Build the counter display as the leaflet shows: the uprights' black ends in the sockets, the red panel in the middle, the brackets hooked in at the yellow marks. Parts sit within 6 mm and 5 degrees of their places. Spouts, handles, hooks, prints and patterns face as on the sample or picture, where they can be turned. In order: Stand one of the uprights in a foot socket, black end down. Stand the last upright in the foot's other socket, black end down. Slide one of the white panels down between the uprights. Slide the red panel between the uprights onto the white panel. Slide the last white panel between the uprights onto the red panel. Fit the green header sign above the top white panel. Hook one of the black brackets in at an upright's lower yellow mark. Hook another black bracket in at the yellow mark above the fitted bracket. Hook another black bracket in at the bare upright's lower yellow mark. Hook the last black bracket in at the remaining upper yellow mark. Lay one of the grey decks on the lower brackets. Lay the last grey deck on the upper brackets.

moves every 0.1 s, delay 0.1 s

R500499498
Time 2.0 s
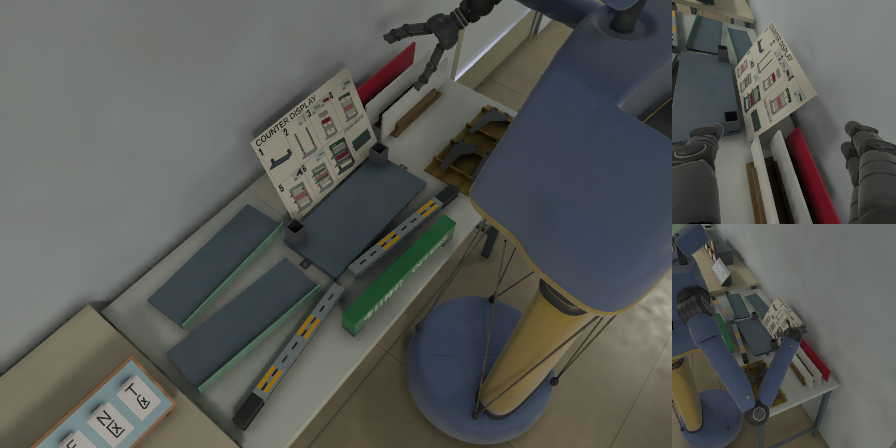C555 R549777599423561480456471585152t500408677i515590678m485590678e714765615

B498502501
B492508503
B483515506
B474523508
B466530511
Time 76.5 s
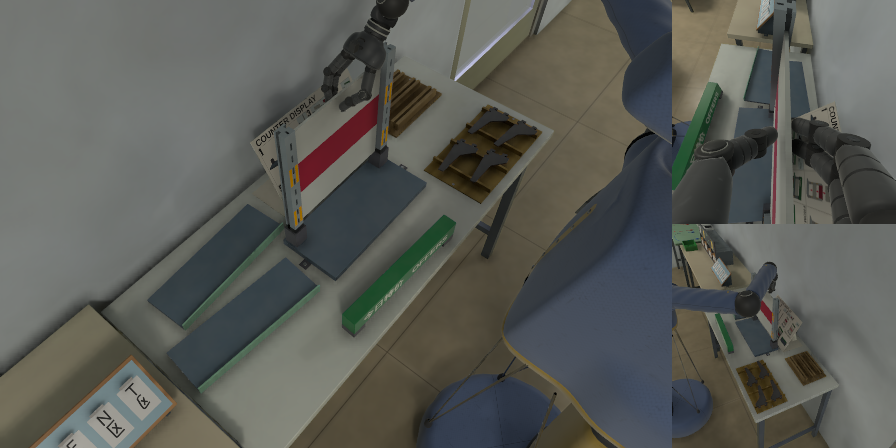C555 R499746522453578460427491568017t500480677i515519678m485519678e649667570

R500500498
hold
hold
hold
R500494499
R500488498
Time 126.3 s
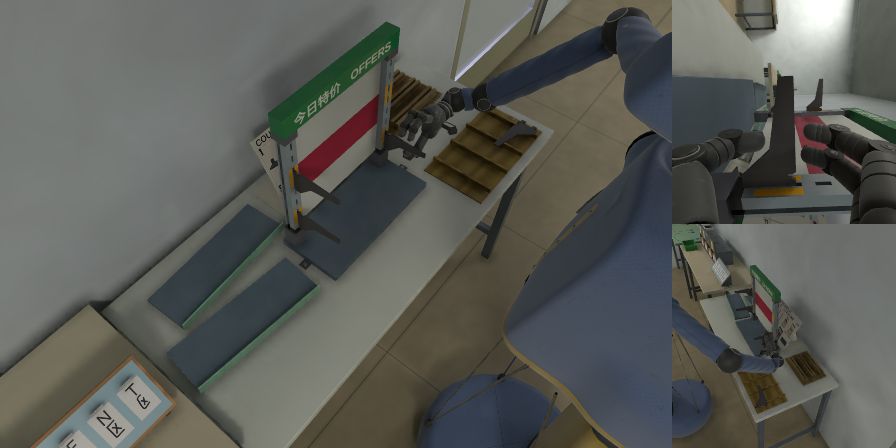C555 R548811544434499425493401507042t500466658i515532661m485531661e685727564

R520498517500502497500t500503500m500498499e512495499
R528499522501505494500
R533500522501508489500
R532501517501511486500
R532501515501512484500
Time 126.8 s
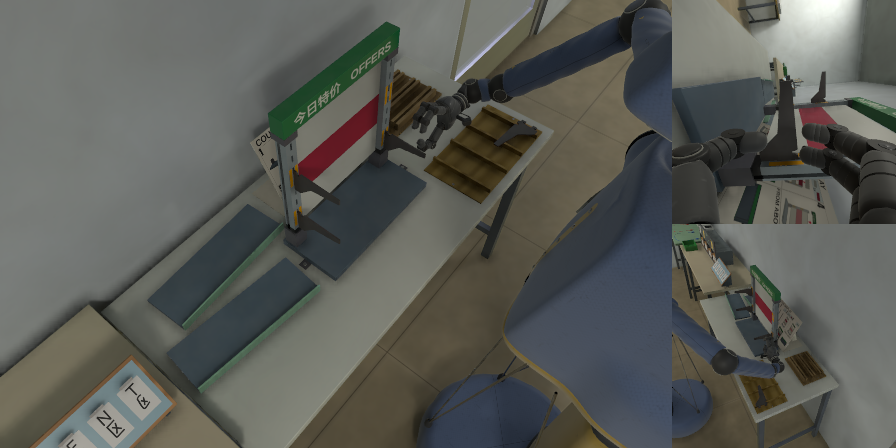C555 R560812554428508431482402508038t500469658i515530660m485530660e695721564

R531502514501511484500
R530502515501511483500
R530502515501511483500
R530502515500511483500e530477491
R529502514500510483500e526480491
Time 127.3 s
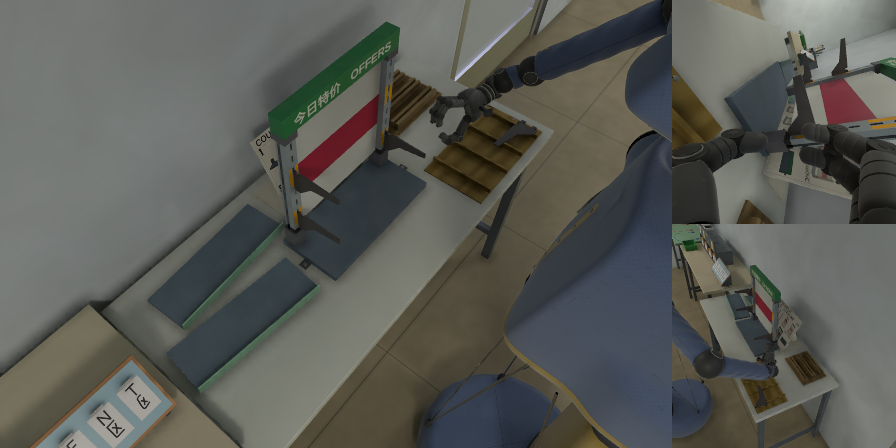C555 R576814563421530447457411514038t500469658i515530660m485530660e715706560

R528502514500510483500e525484490
R528502513500510483500e525487489
R527503513500511483500e523488489
R526503512501511483500
R526503512501510483500
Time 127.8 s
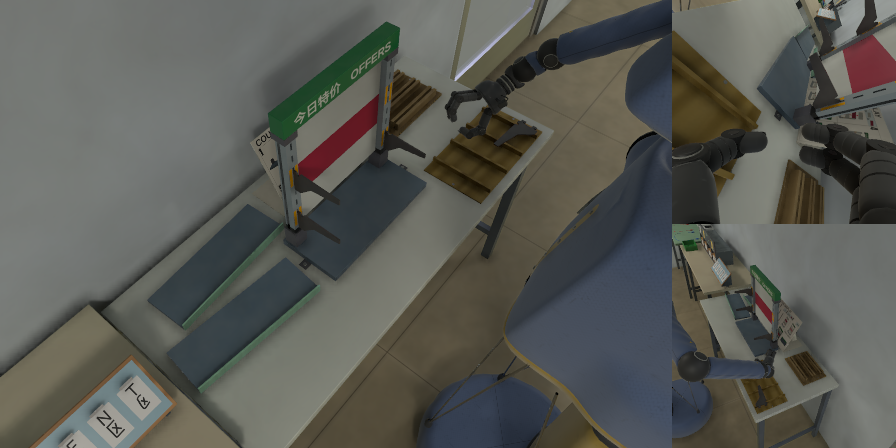C555 R591817571424553463436427526038t500469658i515530660m485530660e729697554

R526503512500510482500
R526504511500510482500
R527505511501511483500
R526504510502511483500
R526505509502511483500
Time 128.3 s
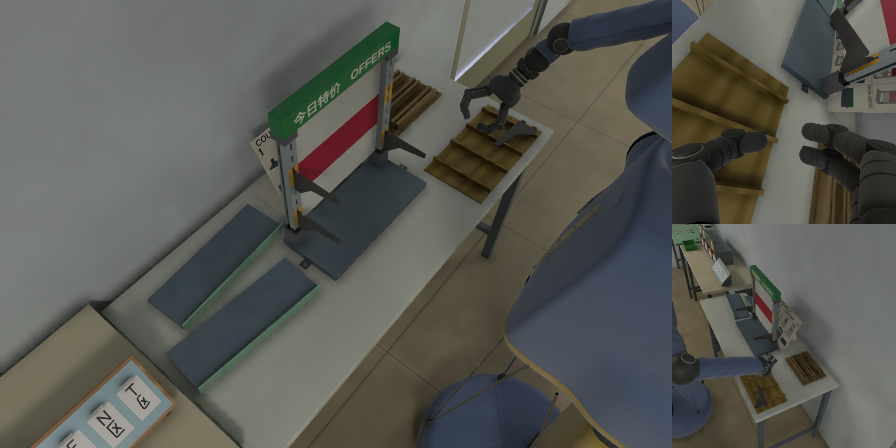C555 R606821578438575476424448539038t500469658i515530660m485530660e738694549

R525505508501511483500
R525506507502511483500
R526506507502511483500
R527507506502511483500
R527507505503511483500
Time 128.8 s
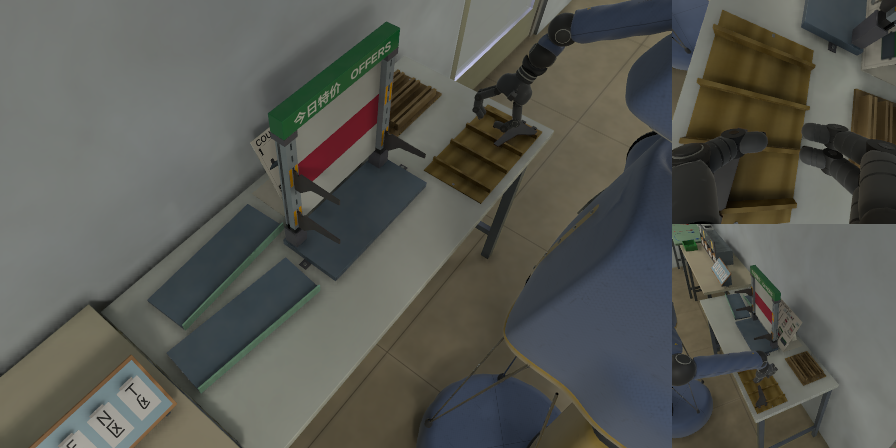C555 R620825583459590489421470554038t500469658i515530660m485530660e741693547

R527508505503511483500
R527508504503511483500
R527509503503511483500e486497510
R528509502504511483500e483497511
R527508502504511484500
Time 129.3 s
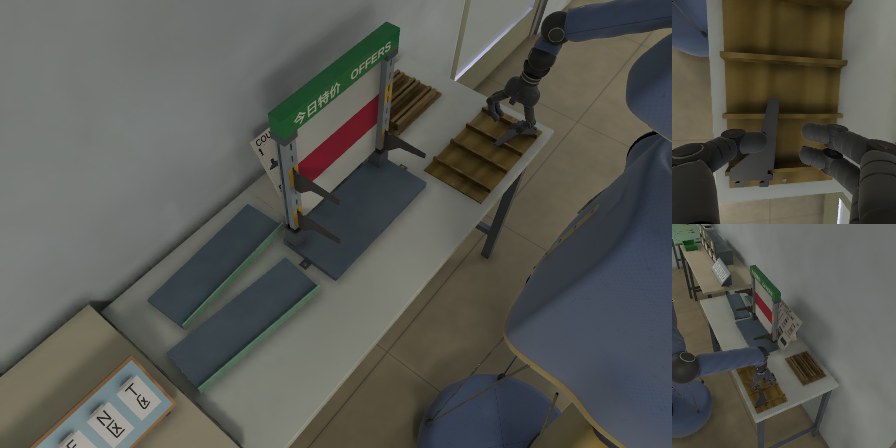C555 R636830586485599500428490568038t500469658i515530660m485530660e737692550

R517505500502507489500
R506502499
hold
hold
hold
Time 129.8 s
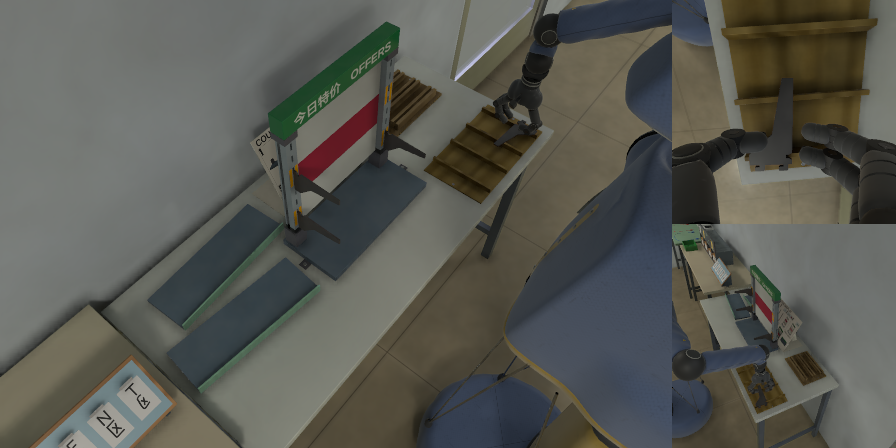C555 R642832587498600503433497574038t500469658i515530660m485530660e733692552

hold
R500508498
R500517498
R500521498
R500518499
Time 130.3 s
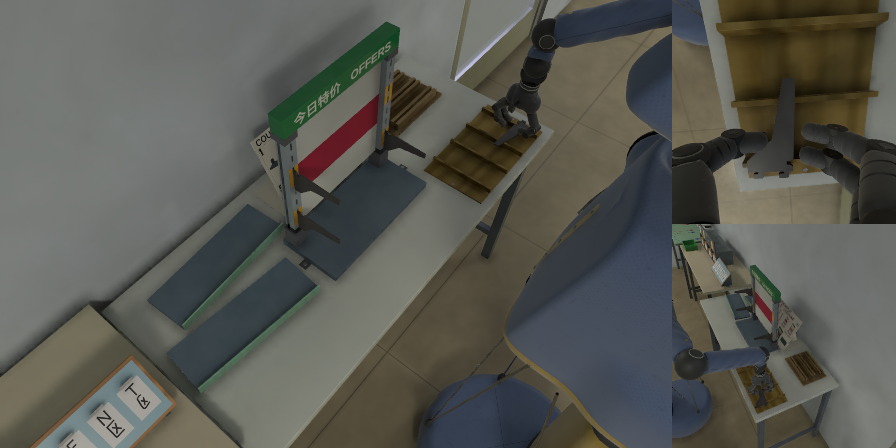C555 R642837586498600503433497574038t500469658i515530660m485530660e731692553

R500514499
R500509498t500503500i500495499m500496500
R500504498t500504500m500495500
Ri500495500
R500499499t500503500i500495500m500495500
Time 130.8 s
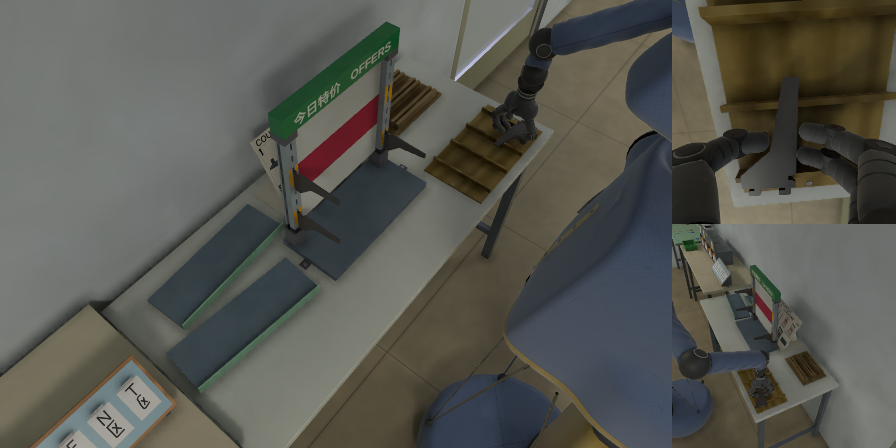C555 R642843586498600503433497574031t500472658i515526660m485526660e728694555

Rt500503500i500495500m500495500
Ri500495500
Rt500503500i500495500m500501500
Rt500499500i500495500
Rt500501499i500499499m500499499
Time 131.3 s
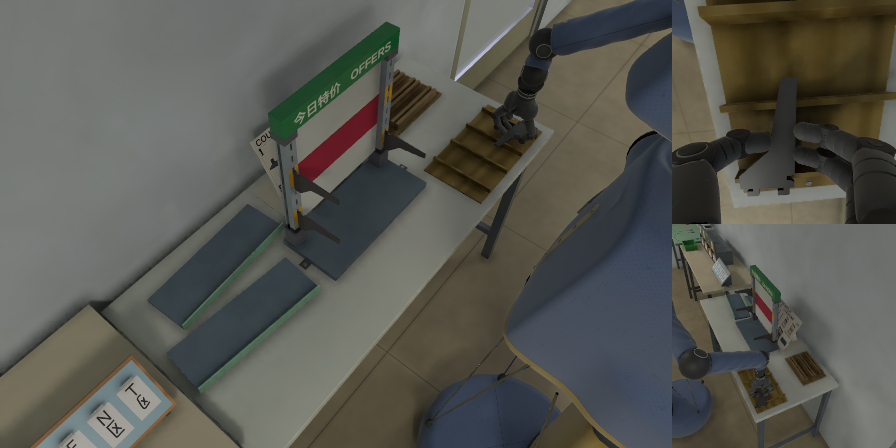C555 R642843586498600503433497574024t500475659i515520660m485523660e728694555

R500498499t500504498i500497498m500496499
R500496499t500508496i500496497m500493498
R500491499i500495497
R499481498500499501500t500509496i500494497m500492497
R497472498500498503500
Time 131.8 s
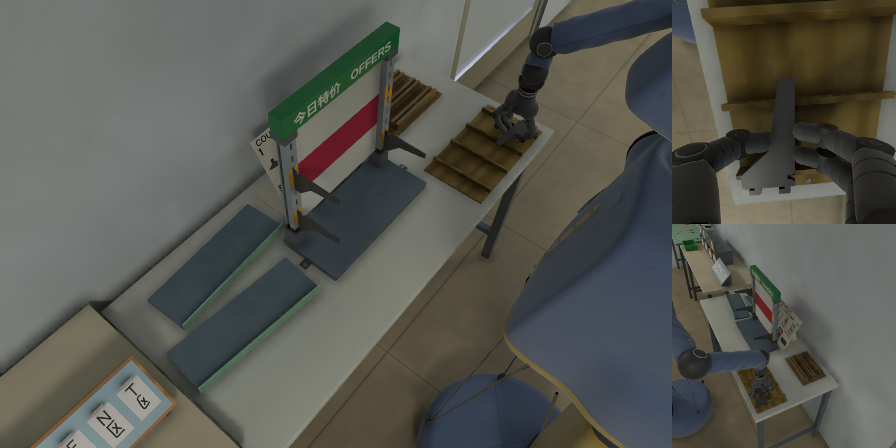C555 R642842587498600503433497574024t500474659i515520660m485522660e729694555

R493471498499495508500
R489475498498491513500
R486479497498489516500
R483480496498488516500
R480481494498488516500
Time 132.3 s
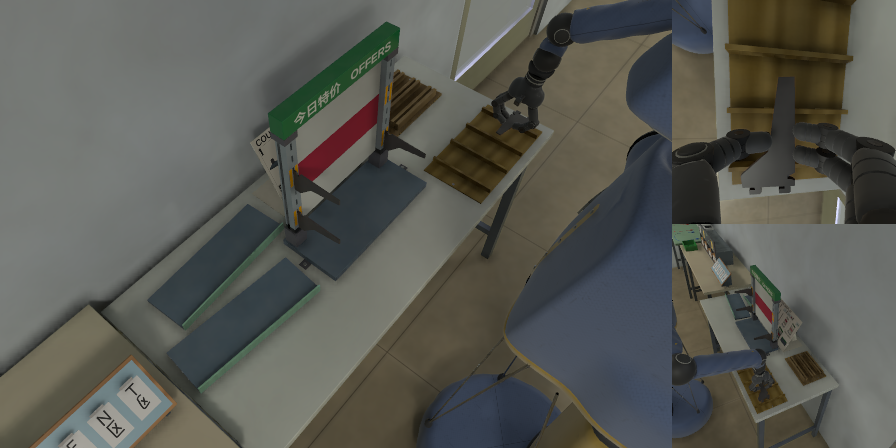C555 R637829586479598499425484564024t500474659i515519660m485522660e740692547

R478482493498488516500
R476482491498488516500
R475481490498488517500
R474482488498488517500
R473482487498488517500
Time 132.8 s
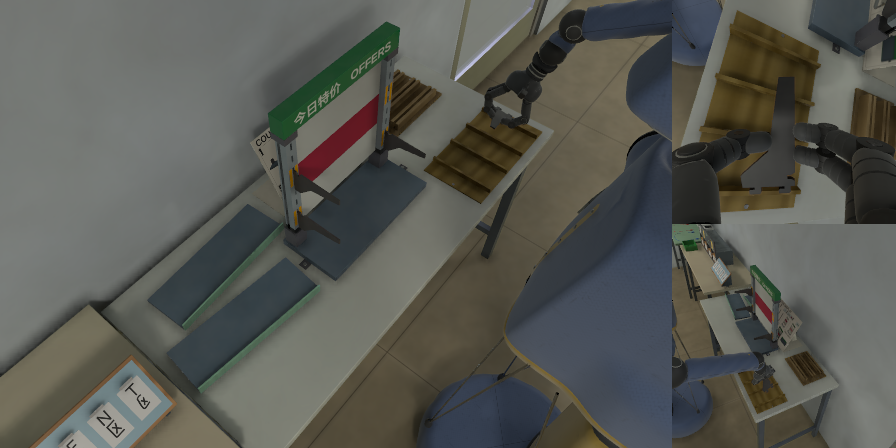C555 R624820582454588488420465548024t500474659i515519660m485522660e747692543

R471482485499488516500
R470482484499488517500
R469481483499488517500
R468481482499489517500
R466480481499489517500
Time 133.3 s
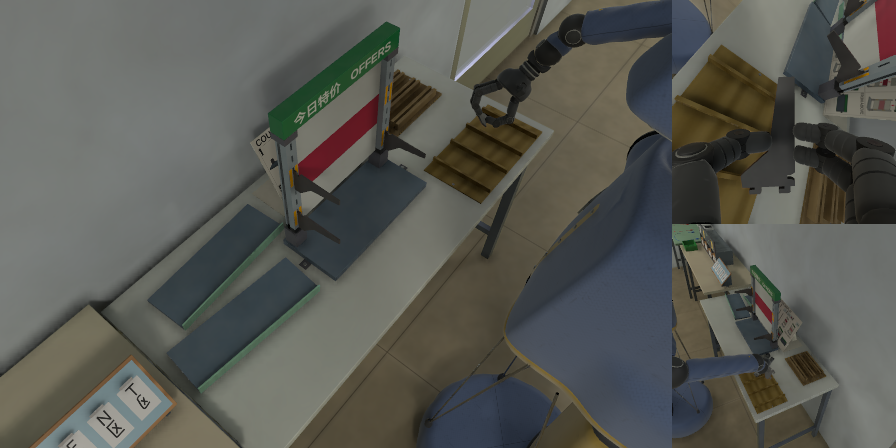C555 R608811574435571475425443532024t500474659i515519660m485522660e746693543

R467480480499489517500
R466479479500489518500
R466478477500490518500e483501513
R466477476500490518500e481501513
R465475476500490518500e478501514
